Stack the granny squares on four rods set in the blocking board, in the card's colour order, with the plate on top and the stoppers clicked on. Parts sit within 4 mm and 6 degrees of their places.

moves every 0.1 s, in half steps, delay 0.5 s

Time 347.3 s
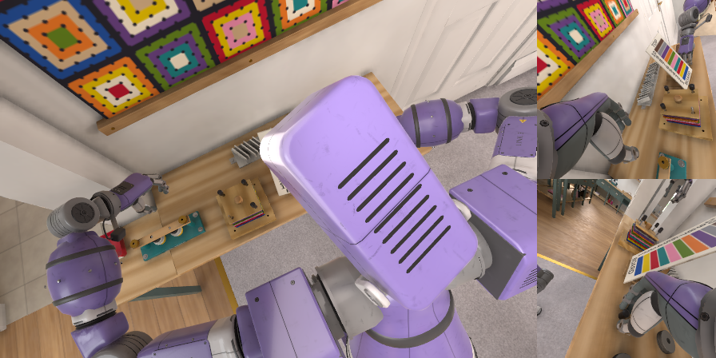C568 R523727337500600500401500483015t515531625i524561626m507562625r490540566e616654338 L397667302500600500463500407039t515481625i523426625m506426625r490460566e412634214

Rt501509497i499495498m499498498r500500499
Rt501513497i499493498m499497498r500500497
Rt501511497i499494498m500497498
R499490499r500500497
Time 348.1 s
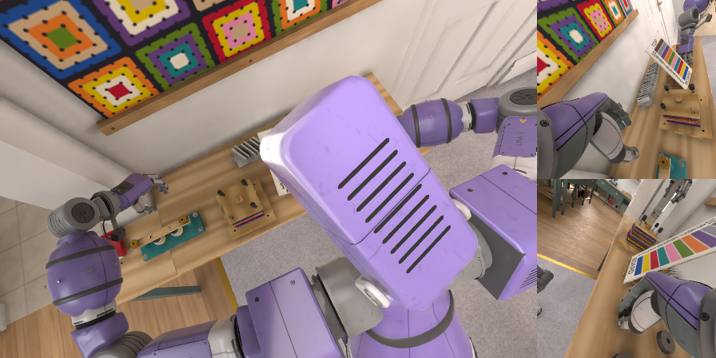C568 R523727337500600500401500483006t514535625i525556626m506556625r490540563e616654338 L397667302500600500463500407039t515481625i523426625m506426625r490460566e412634214

R453434448e467490524
R432444447t502511497i498493498r500501498
R418452453m500496499r500501498
R411456458i498492497
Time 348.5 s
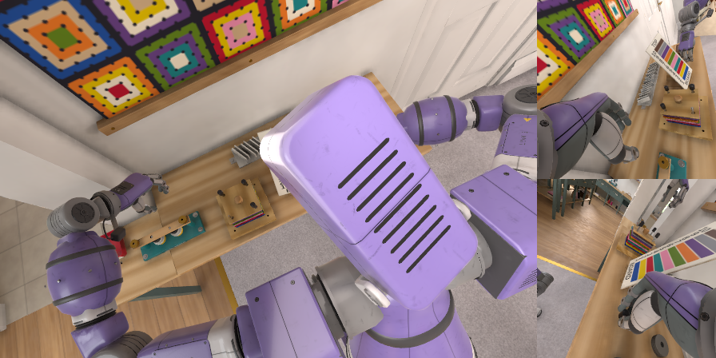C568 R522716333499600500401499483007t515535624i524557626m506556625r490541560e618652338 L397667302500600500463500407039t515481625i523426625m506426625r490460566e412634214

R410460462t501511497r500501499
R408460463m500496498
R410462465500502500500e389490519
R410464465e390486512
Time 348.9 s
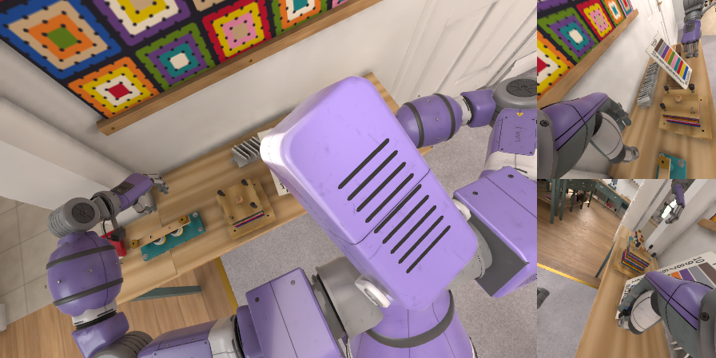C568 R509705324498600501401498483006t515536624i524557626m506556625r490542557e606651344 L397667302500600500463500407039t515481625i523426625m506426625r490460566e412634214

R408462463e390484504
R408464463e392486495
R407464465499500501500e393482488
R407468465
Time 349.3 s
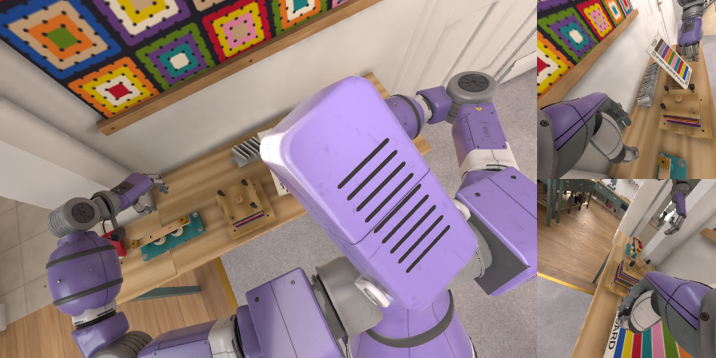C568 R487696315499600501401499484006t515535625i524556626m506556625r490543556e583651350 L397667302500600500463500407039t515481625i523426625m506426625r490460566e412634214

R405468463500502500500
R405472461
R405476461500502500500e405474458
R410484465e418460459
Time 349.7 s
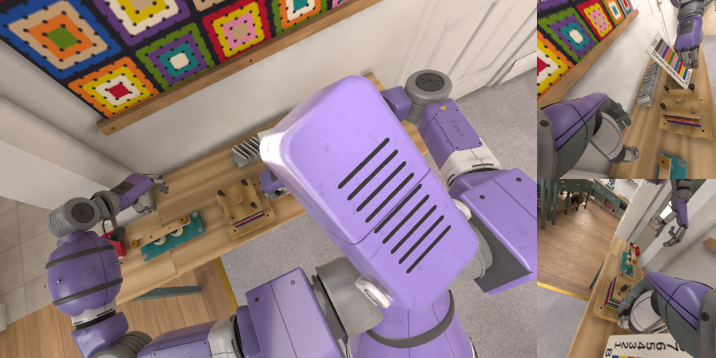C568 R470689308499600500401499484006t515535625i524556626m507556625r490543556e559648350 L397668302500600500463500407039t515481625i523426625m506426625r490460566e412634214

R421498470500500500500e431466460
R443514479
R471524490
R491524497
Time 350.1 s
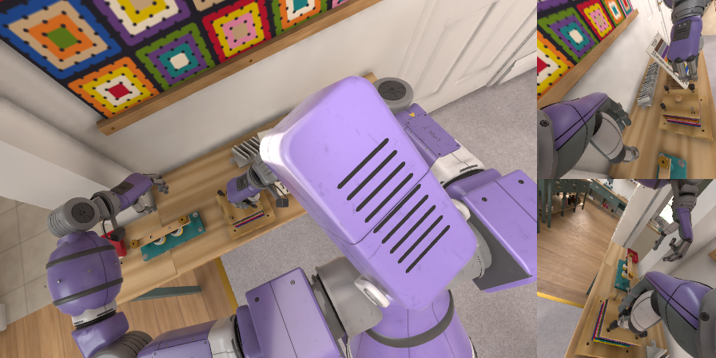C568 R450683300500600500401500485006t515535625i524556626m507556625r490543556e538643343 L397667302500600500463500407039t515481625i523426625m506426625r490460566e412634214

R499514501
hold
hold
hold
